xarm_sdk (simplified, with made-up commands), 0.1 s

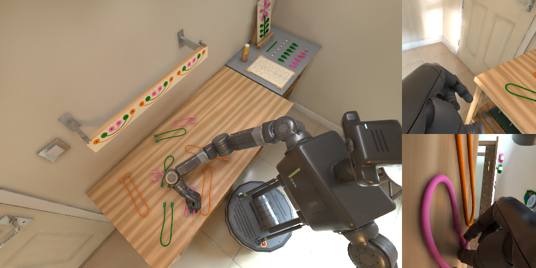R 473 -127 12, 26 71 -65, -92 39 5, 2, tips 13 35 125, 15 60 127, 6 44 74, -10 40 66, -21 39 59. L 462 180 205, 12 -70 -71, -98 -18 1, 17, tips 15 -24 124, 15 -69 125, 6 -43 74, -10 -40 66, -22 -39 59. Base. Camera 461 24 1100, -15 -45 -88, -94 35 -2
right.set_servo_cartesian([472.7, -126.7, 12.0, 175.6, 49.3, -116.0])
right.set_gripper_position(16)
right.move_thumb(13.2, 34.9, 125.4)
right.move_index(15.3, 59.8, 127.1)
right.move_middle(6.3, 43.5, 74.2)
right.move_ring(-9.6, 40.4, 66.0)
right.move_little(-20.8, 39.5, 59.3)
left.set_servo_cartesian([461.9, 180.1, 204.7, 179.6, -45.1, -79.5])
left.set_gripper_position(154)
left.move_thumb(15.4, -24.0, 124.4)
left.move_index(15.3, -69.3, 125.3)
left.move_middle(5.9, -43.4, 74.4)
left.move_ring(-10.3, -40.2, 66.3)
left.move_little(-21.5, -39.5, 59.1)
base.move(0.0, 0.0, 0.0)

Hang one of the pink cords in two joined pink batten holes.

right.set_servo_cartesian([473.4, -126.2, 26.5, 175.6, 49.1, -116.3])
right.set_gripper_position(0)
right.move_thumb(16.2, 48.3, 119.8)
right.move_index(17.9, 44.8, 120.5)
right.move_middle(6.3, 43.5, 71.7)
right.move_ring(-9.6, 40.4, 63.5)
right.move_little(-20.8, 39.5, 57.3)
left.set_servo_cartesian([462.5, 180.2, 204.4, 179.6, -45.1, -79.5])
left.set_gripper_position(153)
left.move_thumb(15.3, -24.1, 124.4)
left.move_index(15.1, -69.3, 125.3)
left.move_middle(6.0, -43.4, 74.6)
left.move_ring(-10.4, -40.3, 66.6)
left.move_little(-21.2, -39.5, 59.1)
